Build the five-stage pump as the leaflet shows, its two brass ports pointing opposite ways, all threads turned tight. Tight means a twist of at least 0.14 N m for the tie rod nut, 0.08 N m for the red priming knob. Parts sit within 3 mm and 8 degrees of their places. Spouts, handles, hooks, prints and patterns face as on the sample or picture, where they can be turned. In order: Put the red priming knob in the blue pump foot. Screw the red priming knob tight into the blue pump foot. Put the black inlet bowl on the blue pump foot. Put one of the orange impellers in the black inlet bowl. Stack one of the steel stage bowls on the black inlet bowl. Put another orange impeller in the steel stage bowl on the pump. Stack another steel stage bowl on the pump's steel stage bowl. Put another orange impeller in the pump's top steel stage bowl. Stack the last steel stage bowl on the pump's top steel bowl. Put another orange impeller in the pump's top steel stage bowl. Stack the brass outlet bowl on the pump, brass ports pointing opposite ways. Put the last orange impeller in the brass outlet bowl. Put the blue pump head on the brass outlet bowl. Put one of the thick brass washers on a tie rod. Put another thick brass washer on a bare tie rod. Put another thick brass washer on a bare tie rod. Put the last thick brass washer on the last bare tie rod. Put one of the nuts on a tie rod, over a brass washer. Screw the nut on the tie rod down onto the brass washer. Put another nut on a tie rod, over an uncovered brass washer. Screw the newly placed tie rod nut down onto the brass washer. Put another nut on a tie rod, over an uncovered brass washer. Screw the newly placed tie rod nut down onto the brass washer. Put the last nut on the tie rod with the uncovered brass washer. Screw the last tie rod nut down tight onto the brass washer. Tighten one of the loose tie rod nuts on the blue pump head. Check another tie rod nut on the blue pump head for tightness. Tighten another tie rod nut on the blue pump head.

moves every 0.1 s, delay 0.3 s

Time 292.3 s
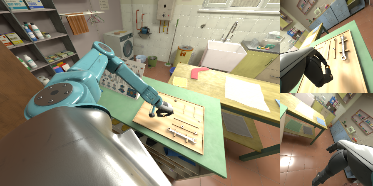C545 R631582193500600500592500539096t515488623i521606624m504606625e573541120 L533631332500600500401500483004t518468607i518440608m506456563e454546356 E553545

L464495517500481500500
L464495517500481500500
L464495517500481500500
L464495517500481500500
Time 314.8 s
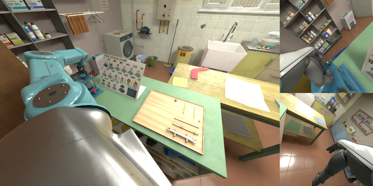C545 R631582193500600500592500539096t515488623i521606624m504606625e573541120 L383612419500600500584500446011t518471607i517434609m506457574e409546335 E553545

L481497493501500501500t500499500i500501500
L492499483
L506499479
L518499491t498496498
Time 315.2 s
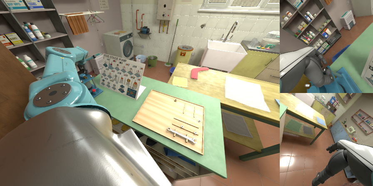C545 R631582192500600499592500539096t515488623i521606624m504606625e573541119 L380613424501600499584498445011t518472607i518436608m506457574e418546342 E553545

L519499508t499499499
L509500517
L497501519500501499500t500501500
L484501513
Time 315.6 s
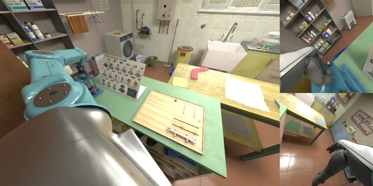C545 R631582193500600500592500539096t515488623i521606624m504606625e573541120 L383613419500600499584500446009t518470607i518436608m506457574e409546335 E553545

L480498498
L487498486
L499499479
L511499483t495498499
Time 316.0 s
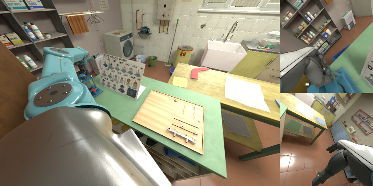C545 R631582193500600500592500539096t515488623i521606624m504606625e573541119 L381613424501600499584499446010t518471606i517435608m506457574e418546342 E553545

L520499501
L515500514t499499500
L502501520
L487501516t501500500i501504498
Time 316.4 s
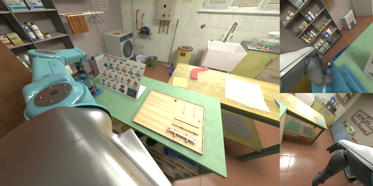C545 R631582193500600500592500539096t515488623i521606624m504606625e573541120 L382613419500600499584499445010t518471606i518436608m506457574e409545335 E553545

L479498502
L484497488
L497499480
L511499482t497496498
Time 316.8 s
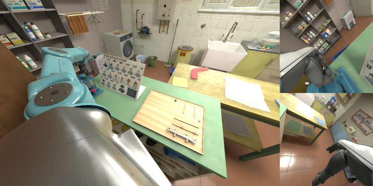C545 R631582193500600500592500539096t515488623i521606624m504606625e573541119 L382613424501600499584499446009t517470606i518435608m506457574e417546342 E553545

L520499499
L517499513i500500501
L503500519
L489502517t500501500
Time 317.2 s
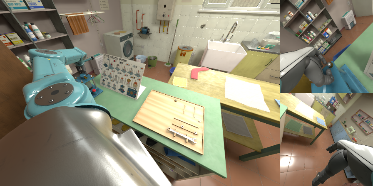C545 R631582193500600500592500539096t515488623i521606624m504606625e573541120 L381613419500600499584499445010t518471606i518436607m506457574e410545335 E553545

L480499505i500502499
L482497491
L494499481t499499500
L508500479e470498473
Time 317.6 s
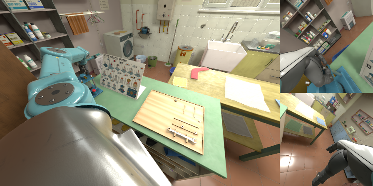C545 R631582193500600500592500539096t515488623i521606624m504606625e573541119 L382613424501600499584499446009t517470606i518435608m506457574e417546341 E553545

L518499494t497498499i500499500e487500487
L519499511
L506500518t499500500
L492502518t501500500i501503499
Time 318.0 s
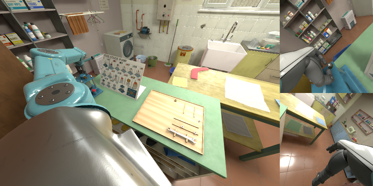C545 R631582193500600500592500539096t515488623i521606624m504606625e573541120 L381613419500600499584499446010t518471607i518436608m506457574e410545335 E553545

L480500507
L480497493i500501500
L491499483
L505500479t496497499
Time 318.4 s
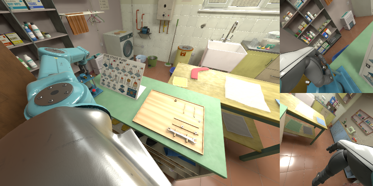C545 R631581192500600500592500539096t515488623i521606624m504606625e573541119 L382613424501600499584499446010t517471606i518434608m506457574e416546341 E553545

L516499490t496497499
L520498507
L510500517
L496502519t501500500
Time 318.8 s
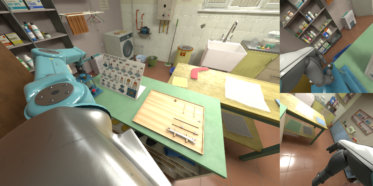C545 R631581193500600500592500539096t515488623i521606624m504606625e573541120 L380612419500600499584499446010t519471607i518435608m506457574e410545336 E553545

L483501512t501501500i501504499
L480498497i500501500
L484498487
L487498487
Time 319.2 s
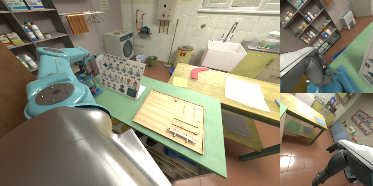C545 R631581192500600500592500539096t515488623i521606624m504606625e573541119 L383613424501600499584499446009t517470606i517435608m506457574e415545340 E553545

Lt495496498
hold
Lt498496498
L501500500
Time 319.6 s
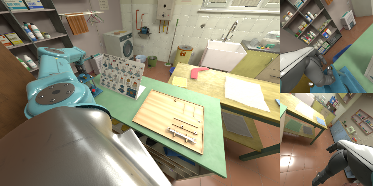C545 R631582193500600500592500539096t515488623i521606624m504606625e573541120 L378612422501600499584499445013t520474608i518436608m506457574e413545339 E553545

L501500499t500498499
L508501495
L519501490t501500500
L522499496t501502501
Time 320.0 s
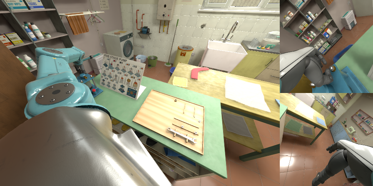C545 R631581193500600500592500539096t515488623i521606624m504606625e573541120 L377612421500600499584499445008t516470606i518436608m506457574e413545338 E553545

L520498509t500505501
L505500517t500503501
L490503519i501505498
L480500507
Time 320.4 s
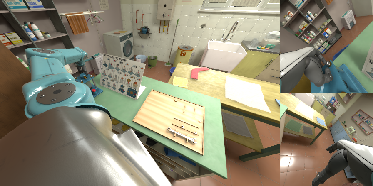C545 R631581192500600500592500539096t515488623i521606624m504606625e573541120 L383612419500600499584499446008t517468605i517434609m506457574e409544335 E553545

L481497491i500501499
L493499480
L507499479t497497498
L519499495t499498499
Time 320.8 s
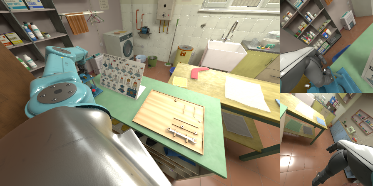C545 R631581192500600499592500539096t515488623i521606624m504606625e573541119 L380612424501600499584499445011t518472607i518436608m506457574e418546342 E553545

L519499510
L505501518
L490502519
L480499507
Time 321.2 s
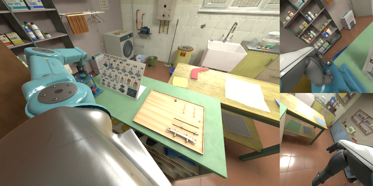C545 R631581193500600500592500539096t515488623i521606624m504606625e573541120 L383612419500600499584499446009t518471606i518436607m506457574e410544335 E553545

L482498491
L494499480
L507499479e469495474
L518499494t498498499
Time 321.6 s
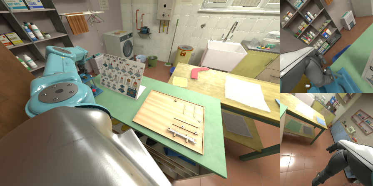C545 R631581192500600499592500539096t515488623i521606624m504606625e573541119 L380612425501600499584499445011t518472607i518435607m506457574e418546342 E553545

L519500510
L505501518
L491502519
L480499507
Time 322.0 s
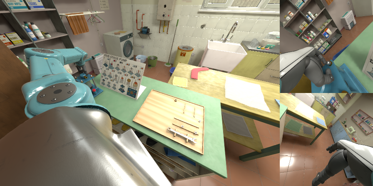C545 R631581193500600500592500539096t515488623i521606624m504606625e573541120 L383612419500600499584499445009t518470606i518435607m506457574e409544335 E553545

L481497491
L493499481t499499499
L507500479t496497499
L519499494t498498499
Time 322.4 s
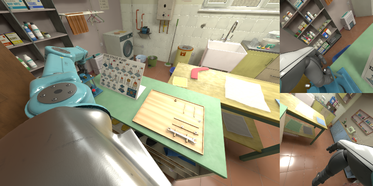C545 R631581192500600500592500539096t515488623i521606624m504606625e573541119 L380612424501600499584499445011t518472607i518435607m506457574e417546342 E553545

L519499510
L505501518
L490502519t500501500
L480499506
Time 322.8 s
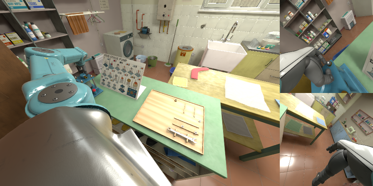C545 R631581192500600500592500539096t515488623i521606624m504606625e573541120 L383612419500600499584499446009t517470606i518435607m506457574e410544335 E553545

L482497491
L493499481
L508500480t497497499e470495475
L519499494
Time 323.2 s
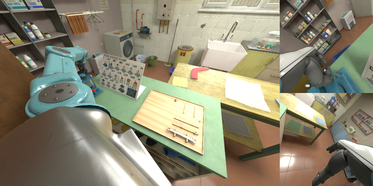C545 R631581192500600499592500539096t515488623i521606624m504606625e573541119 L380612424501600499584499445011t518472607i518435607m506457574e417546342 E553545

L519499510
L505500518
L491502519
L480500507
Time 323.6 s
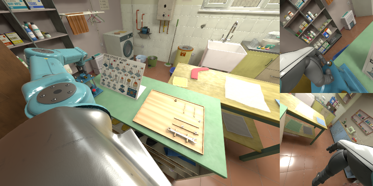C545 R631581192500600500592500539096t515488623i521606624m504606625e573541120 L383612419500600499584499446009t517470606i518435607m506457574e409544335 E553545

L481498492t500501500
L492498486
L503499490t496497499
L509500498
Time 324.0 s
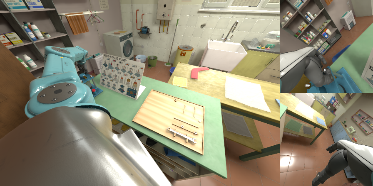C545 R631581192500600500592500539096t515488623i521606624m504606625e573541119 L380612424501600499584499445011t518472607i518435607m506457574e417546342 E553545

L508500501
hold
Lt501500500
hold
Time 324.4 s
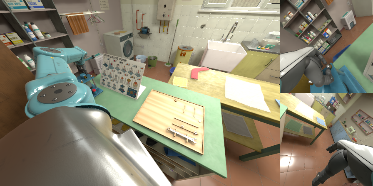C545 R631581192500600500592500539096t515488623i521606624m504606625e573541120 L381612421500600499584499445010t517471607i518436607m506457574e413545338 E553545

hold
hold
hold
L502501493
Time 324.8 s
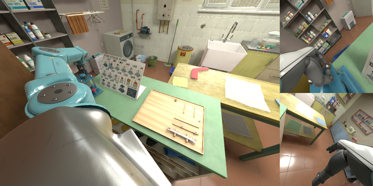C545 R631581192500600500592500539096t515488623i521606624m504606625e573541120 L382612421500600499584499445009t518470606i518436607m506457574e412544338 E553545

L505501489
L509499499
L511500513i500501500
L501502520
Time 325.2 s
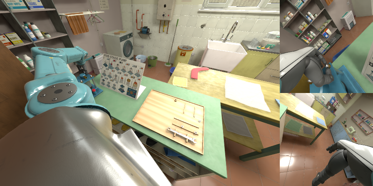C545 R631581192500600500592500539096t515488623i521606624m504606625e573541119 L382612420500600499584499445009t518470606i518435607m506457574e411544336 E553545

L487502516i501504499
L479499501
L484498487i500501500
L498499480t498498499e471495476
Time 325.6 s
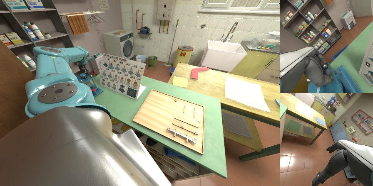C545 R631581192500600500592500539096t515488623i521606624m504606625e573541120 L384612423501600499584499446010t518470606i517434608m506457574e414545340 E553545

L511499483t496497498i500499500e473496477
L521499500
L516499514
L501501520
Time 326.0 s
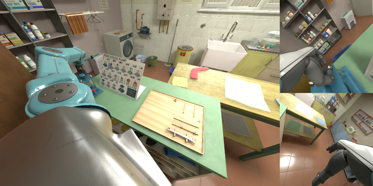C545 R631581192500600500592500539096t515488623i521606624m504606625e573541120 L379612420500600499584499446010t519472607i518436608m506457574e411544337 E553545

L486502516t500500501i500504499
L479499501
L485498487i500501500
L498500480
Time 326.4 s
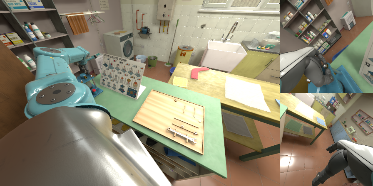C545 R631581192500600500592500539096t515488623i521606624m504606625e573541120 L384612423501600499584499446010t517470606i518434608m506457574e414545339 E553545

L512500484t498497499
L521499500
L516499513
L501501519
